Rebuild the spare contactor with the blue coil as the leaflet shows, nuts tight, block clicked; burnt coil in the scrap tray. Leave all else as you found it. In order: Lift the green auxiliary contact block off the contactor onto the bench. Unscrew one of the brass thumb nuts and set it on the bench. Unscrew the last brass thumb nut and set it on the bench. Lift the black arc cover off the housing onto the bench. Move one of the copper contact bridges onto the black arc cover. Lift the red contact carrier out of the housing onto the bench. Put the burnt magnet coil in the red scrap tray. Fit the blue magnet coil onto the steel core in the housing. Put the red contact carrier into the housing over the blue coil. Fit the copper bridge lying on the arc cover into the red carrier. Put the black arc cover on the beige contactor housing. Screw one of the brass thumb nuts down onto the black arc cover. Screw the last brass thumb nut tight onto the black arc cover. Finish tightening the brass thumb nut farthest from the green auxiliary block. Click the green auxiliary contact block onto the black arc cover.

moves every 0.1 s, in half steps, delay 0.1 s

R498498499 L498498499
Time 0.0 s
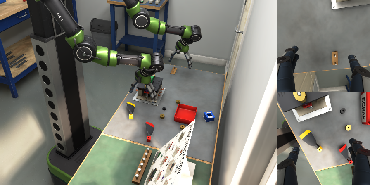C535 R508709542500600500585500447126t500425646i512574647m488574647e439633525 L572709634500600500415500553126t500575645i512426647m488426647e504629619

R496492499 L498492499
R496480499e503480499 L498478499e503480499
R496462499e502464501 L496458500e502464501
R498444499e502448501 L496442500e500450500
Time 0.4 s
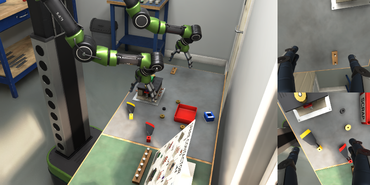C535 R508707542500600500585500447126t500425646i512574647m488574647e439632525 L572707633500600500415500553126t500575645i512426647m488426647e504629619

R497438501e502446501 L496438500e500446500
R496442500e502446501 L496442499e503446499
R496456500e506444500 L498456499e508444501
R498476499e506460500 L498474499e508460501
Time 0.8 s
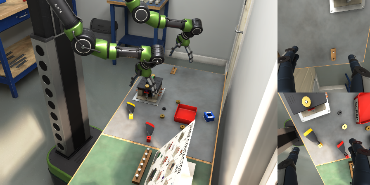C535 R508697542500600500585500447126t500425646i512574647m488574647e439624525 L572697634500600500415500553126t500575645i512426647m488426647e503621619

hold
hold
hold
hold
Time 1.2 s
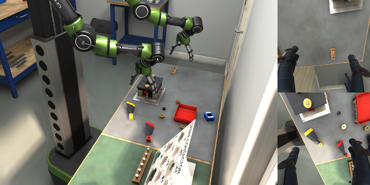C535 R508696542500600500585500447126t500425646i512574647m488574647e440619525 L572696634500600500415500553126t500575645i512426647m488426647e504616619

R498498499501500498500 L494496498501502498500t500499500i500501500m500501500
R508498501500502494500 L490486488502508488500t500491500i500509500m500509500
R518500503501504485500 L479476471504516478500t500488500i500512500m500512500
R508498495499500474500 L461470438503536480500t500489500i500511500m500511500
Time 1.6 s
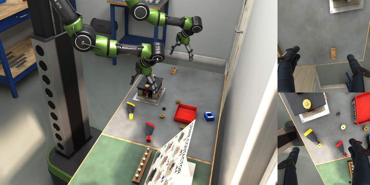C535 R509696542501600500585499447126t500425646i512574647m488574647e439619525 L572695633503600501416502555120t500570646i512432647m488432647e502617618

R482494480499494463500 L446470407503556486500t500489500i500511500m500511500
R434496460497488463500 L431478378501574496500t500489500i500511500m500511500
R391502444497486469500 L424486362502584501500t500489500i500511500m500511500
R363510437493486478500 L421496354502590507500t500489500i500511500m500511500
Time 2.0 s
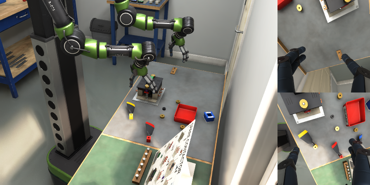C535 R506695538520598500585482450126t500425646i512574647m488574647e427624524 L563691617511599499439507579092t500555646i512446647m488446647e484624613

R355514436492486488500 L422504355503590510500t500489500i500511500m500511500
R354518440491490496500 L424514358502588511500t500489500i500511500m500511500
R353520442493492502500 L429520366501584509500t500489500i500511500m500511500
R352520446493496506500 L438526382499574508500t500491499i500507499m500507499
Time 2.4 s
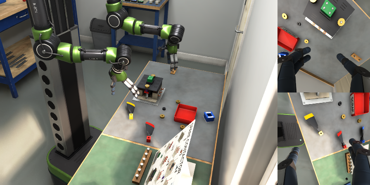C535 R478698526527596497587474458126t500425646i512574647m488574647e393628522 L549692589504600497493503600062t500540646i512461647m488461647e470627610

R350520450495498509500 L446528405500560506500t500498500i500502500m500502500
R351520454495502513500 L461528434499542504500t500491498i500507499m500507499
R349520458496506516500 L474526460499526502500t500499500i500501500m500501500
R350522462499512519500 L488518481t500501500
